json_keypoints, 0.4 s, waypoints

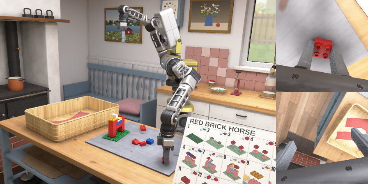R 399 -63 536, 0 0 -100, 0 100 0, 110. L 187 725 26, 0 0 -100, 3 100 0, 30. Base. Camera 393 1793 618, -6 -97 -24, -100 5 3
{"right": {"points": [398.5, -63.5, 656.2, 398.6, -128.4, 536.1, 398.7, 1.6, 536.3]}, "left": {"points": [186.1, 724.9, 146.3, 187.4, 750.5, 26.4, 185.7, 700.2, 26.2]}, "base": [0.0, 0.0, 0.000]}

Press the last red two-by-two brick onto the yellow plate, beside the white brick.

{"left": {"points": [188.0, 722.9, 168.3, 188.8, 743.5, 48.4, 187.8, 703.1, 48.2]}, "base": [-0.2, -0.1, 0.000]}
